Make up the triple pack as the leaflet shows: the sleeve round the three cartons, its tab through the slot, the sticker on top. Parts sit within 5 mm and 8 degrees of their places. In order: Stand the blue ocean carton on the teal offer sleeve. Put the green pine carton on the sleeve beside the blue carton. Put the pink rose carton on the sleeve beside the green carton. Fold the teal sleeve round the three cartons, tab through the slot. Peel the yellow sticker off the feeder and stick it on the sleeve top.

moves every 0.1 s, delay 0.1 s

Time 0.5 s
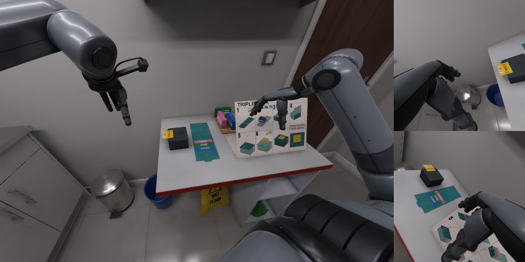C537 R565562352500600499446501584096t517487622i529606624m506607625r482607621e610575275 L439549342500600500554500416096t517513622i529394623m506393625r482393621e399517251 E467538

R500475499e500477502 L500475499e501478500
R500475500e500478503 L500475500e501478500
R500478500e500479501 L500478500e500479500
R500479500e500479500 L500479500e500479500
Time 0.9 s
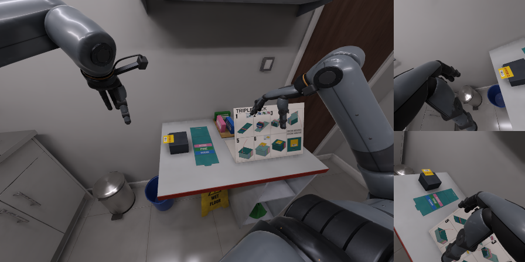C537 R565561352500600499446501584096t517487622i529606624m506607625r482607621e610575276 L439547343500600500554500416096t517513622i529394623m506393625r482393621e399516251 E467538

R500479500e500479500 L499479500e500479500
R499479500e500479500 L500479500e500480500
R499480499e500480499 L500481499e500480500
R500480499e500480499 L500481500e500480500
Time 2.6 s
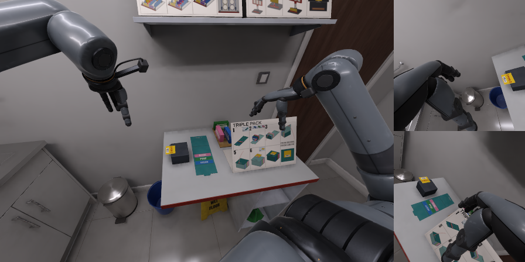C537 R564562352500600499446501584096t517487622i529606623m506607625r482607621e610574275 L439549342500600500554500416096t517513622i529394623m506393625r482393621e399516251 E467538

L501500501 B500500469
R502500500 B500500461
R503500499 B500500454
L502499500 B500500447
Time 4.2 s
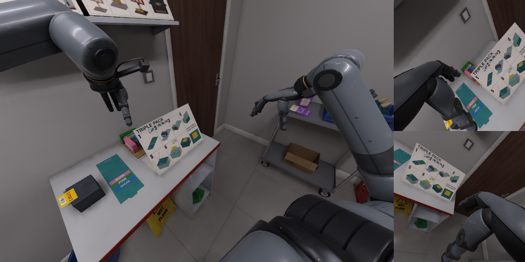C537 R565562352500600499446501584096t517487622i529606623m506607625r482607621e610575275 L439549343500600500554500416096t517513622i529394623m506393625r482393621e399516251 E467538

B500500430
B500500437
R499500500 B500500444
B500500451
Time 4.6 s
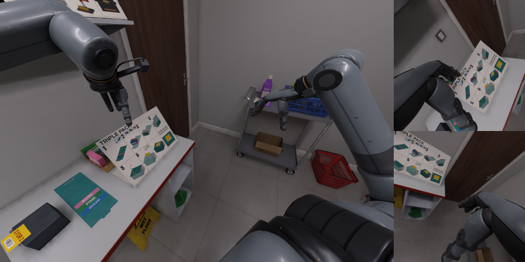C537 R565562352500600499446501584096t517487622i529606623m506607625r482607621e610575275 L439549343499600500554500416096t517513622i529394623m506393625r482393621e399516251 E467538

B500500458
L498500499 B500500466
R498500500 B500500475
B500500484
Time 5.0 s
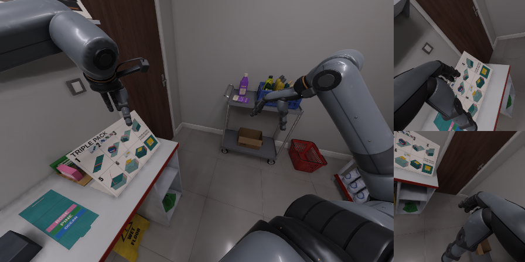C537 R565562352500600499446501584096t517487622i529606623m506607625r482607621e610575275 L439549343499600500554500416096t517513622i529394623m506393625r482393621e399516251 E467538

R498499500 L498500499 B500500492
B506500493
B517500483
L499501502 B531499468
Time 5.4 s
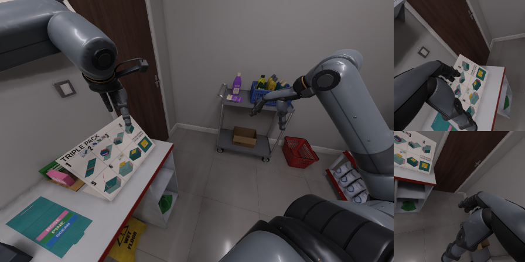C537 R564562352500600500446500584096t517487622i529606623m506607625r482607621e610575276 L439549343499600500554501416096t517513622i529394623m506393625r482393621e398516252 E467538

R499502505 L499503506 B543498453
L500503508 B553497444
B559497440
R501501502 B561497439
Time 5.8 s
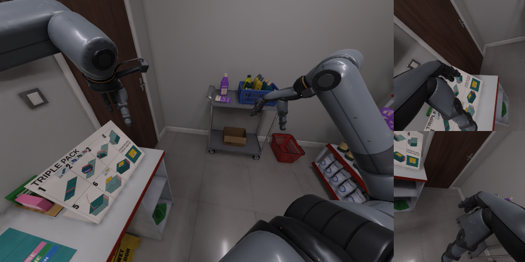C537 R565562352501600500446501584096t517487622i529606623m506607625r482607621e610575276 L439549343500600500554501416096t517513622i529394623m506393625r482393621e399516252 E467538

B560497440
B554497444
B545498453
B534498466
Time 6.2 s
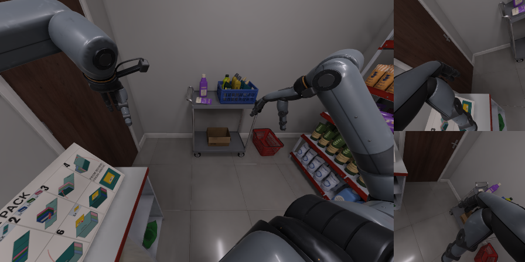C537 R565562352501600499446501584096t517487622i529606623m506607625r482607621e611575275 L439549343500600500554500416096t517513622i529394623m506393625r482393621e400516251 E467538

B521499480
R501498495 L501498495
R499498495 L499497493
hold
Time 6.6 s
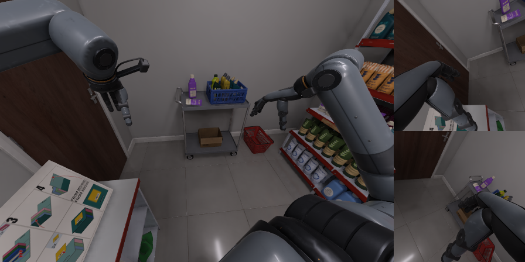C537 R565563352500600499446501584096t517487622i529606623m506607625r482607621e610574274 L439549342500600499554500416096t517513622i529394623m506393625r482393621e399515250 E467538

hold
R500501502 L500502503
hold
hold
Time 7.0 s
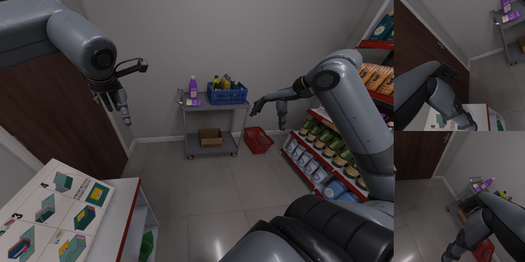C537 R564562352500600500446501584096t517487622i529606623m506607625r482607621e610575276 L439549342500600500554500416096t517513622i529394623m506393625r482393621e399516252 E467538

hold
L500498497
hold
E503500
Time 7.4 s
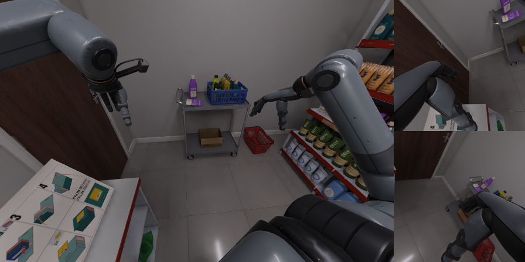C537 R564562352500600499446501584096t517487622i529606623m506607625r482607621e610575276 L439549343500600500554500416096t517513622i529394623m506393625r482393621e399516251 E467538

E517501
L500501501 E542502
E573504
E604506
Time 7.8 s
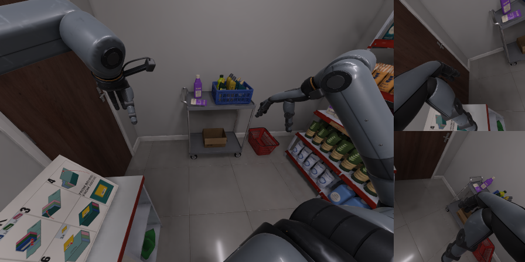C537 R572562348500600499451501587096t517487622i529606623m506607625r482607621e613574268 L446549346500600500549500413096t517513622i529394623m506393625r482393621e401516257 E470538

E629508
E648509
E659509
E661509
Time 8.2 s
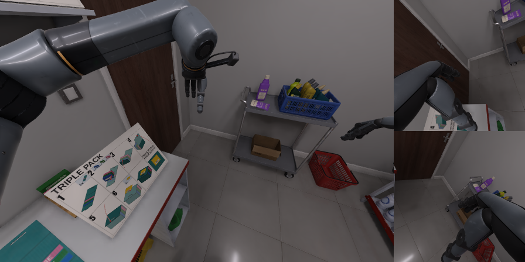C539 R621562297500600499500501600096t517487622i529606623m506607625r482607621e619574208 L510548357500600500501500400096t517513622i529394623m506393625r482393621e428515301 E499539

E655509
E641508
E619507
E590505
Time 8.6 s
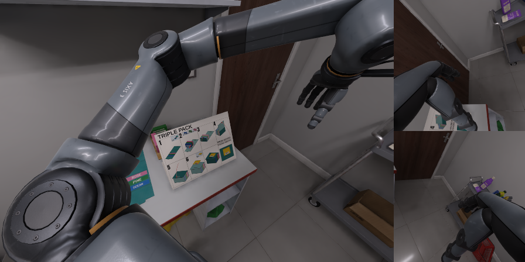C541 R638561205500600499562501578096t517487622i529606623m506607625r482607621e580573137 L589547321500600500438500422096t517513622i529394623m506393625r482393621e489514329 E538542

E556503
hold
hold
hold
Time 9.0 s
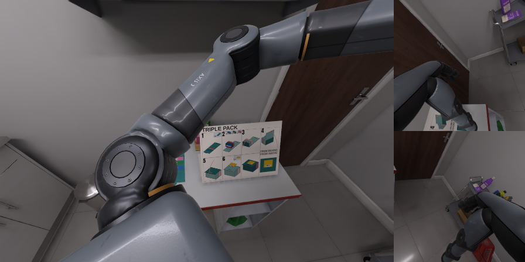C542 R624560163499600500583501555096t517487622i529606623m506607625r482607621e548573117 L613547288500600500417500445096t517513622i529394623m506393625r482393621e521514327 E556543

hold
hold
hold
L495504506500497500500t500499500i500501500m500501500r500501500
L489510513500493500500t500494502i499506501m500507500r501507500
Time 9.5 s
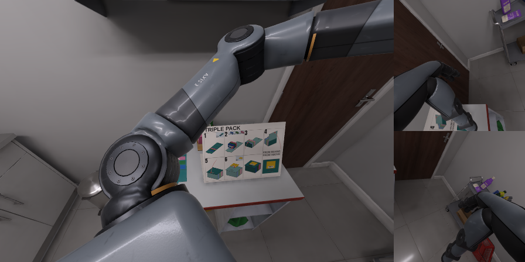C542 R623560162499600500584501554096t517487622i529606623m506607625r482607621e546573116 L613547287500600500416500445096t517513622i529394624m506393625r482393621e522514327 E557543

L480517524499488500500t500489501i499511501m500512500r501512500
L474523532498485500500t500485501i499514501m500512500r501512500
L470527537498482500500t500488500i499512500m500512500r501512500
L469528538499481500500t500489500i499511500m500512500r501512500
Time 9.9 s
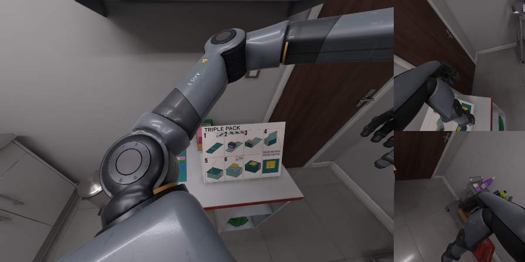C542 R623560162499600500584501554096t517487622i529606623m506607625r482607621e546573116 L605555298501600499428500430075t517499624i528408625m506406625r483406621e516516334 E557543

L469528537499481500500t500488500i499511500m500512500r501512500
L470527536499481500500t500487500i499512500m500512500r501512500
L470528537499481500500t500499500i500501500m500501500r501506500
L469528537499481500500t500491499i500505499m500503499r500505500
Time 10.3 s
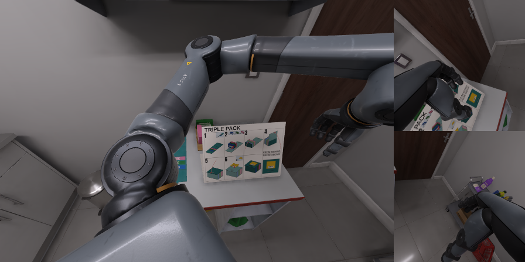C542 R623560162499600500584501554096t517487622i529606623m506607625r482607621e547573116 L592568315502600497451499413047t517485624i526422625m506421625r485421621e504519342 E557543

L471524538499481500500t500501500i500503500m500503500r500502500
L473519538499481500500t500497500i500504500m500505500r500503500
L476513537499481500500t500499500i500501500m500500501
L479508537499481500500t501482497i499509498m500503499
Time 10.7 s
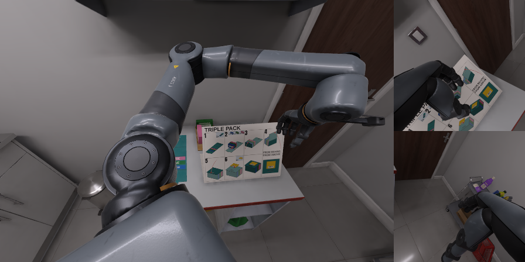C542 R623560162499600500584501554096t517487622i529606623m506607625r482607621e547573116 L579578331504600496478497402042t517483624i526425625m506424624r485425621e493523347 E557543

L480505537499481500500t500499500i500501500m500502500
L480505537499480500500t500494499i500504500m500504499
L480504537499480500500t499507501i500496501m500501500
L480504537499481500500
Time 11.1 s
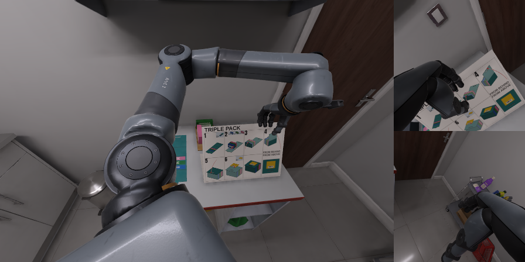C542 R623560162499600500584501554096t517487622i529606623m506607625r482607621e547573116 L571580347506600496507495400031t517476623i526429624m506426624r485425621e485525349 E557543

L480504537499481500500
L480504538499481500500
L480505538499481500500
L480505537499481500500e493500500
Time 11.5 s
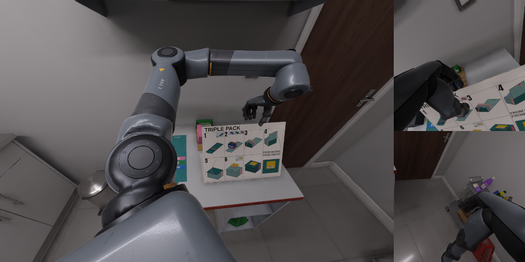C542 R623560162499600500584501554096t517487622i529606623m506607625r482607621e547573116 L562582364508600495535493407038t516480623i526426625m506426624r485425621e480526349 E557543

L480505537499481500500
L481504537500481499500
L480506535500481499500
L479510533499481500500
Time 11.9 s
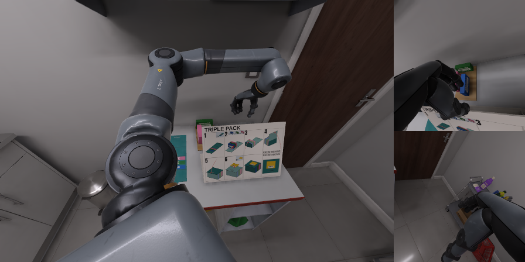C542 R623560162499600500584501554096t517487622i529606623m506607625r482607621e547572116 L554584380510599496560491421038t516480623i526426625m506426624r485425621e477527350 E557543

L477519528499481500500
L476529522499481500500
L475536518499481499500
L475539516499481499500
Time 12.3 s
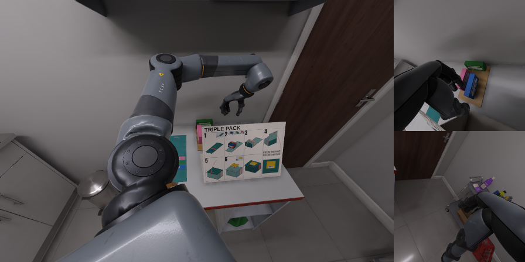C542 R623560162499600500584501554096t517487622i529606623m506607625r482607621e547572116 L544593391511599497581489442038t516480623i526426625m506426624r485425621e476530350 E557543

L474539515499481500500
L475539514499481500500
L475539515499481499500
L474539515499481499500
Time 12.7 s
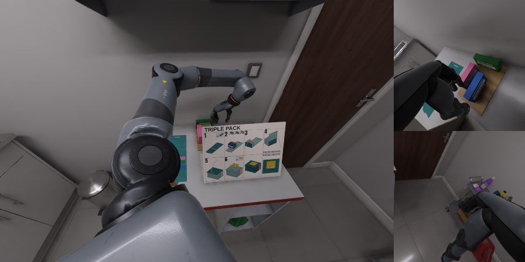C542 R623560162499600500584501554096t517487622i529606623m506607625r482607621e547572116 L533611398513599499594488467038t516480623i526426625m506426624r485425621e475537351 E557543

L474539515499481500500
L474539515499481500500
L475538515499482499500
L477536514499483499500
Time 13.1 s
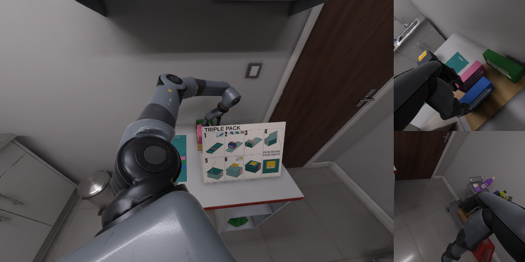C542 R623560162499600500584501554096t517487622i529606623m506607625r482607621e547572116 L522628405513599500599487496038t516480623i526426625m506426624r485426621e477545352 E557543

L483528510500487500500
L488517506500491500500
L494508503
hold
